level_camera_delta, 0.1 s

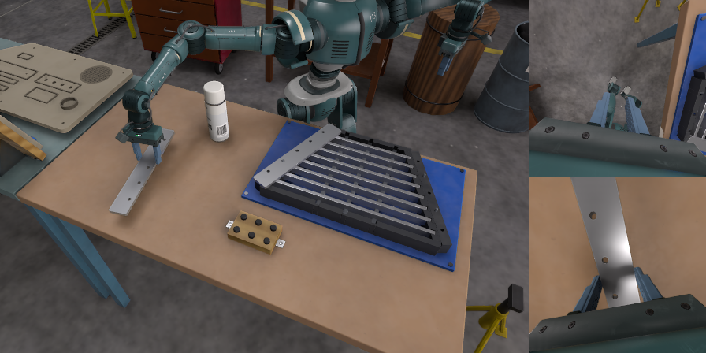R -382 875 843, -3 99 -14, -97 0 23, 57. L 620 727 1126, 0 100 1, -64 1 -77, 28. Base. Camera 936, 0 75 66, 100 0 0

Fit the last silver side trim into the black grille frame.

R529460493500500500490 L500500500 B500500500
